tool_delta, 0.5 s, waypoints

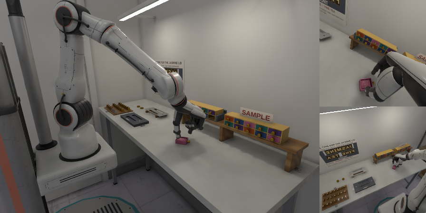R 102 352 768, -10 98 18, 82 -2 57, 30, tips 21 31 176, 21 103 178, 9 62 105, -14 57 94, -31 56 84. Base. Camera 405, -1 28 96, 100 4 0

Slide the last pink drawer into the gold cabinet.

R488504518520516439500t500500500i501500500m500500500r500500500l500500500 B500500500
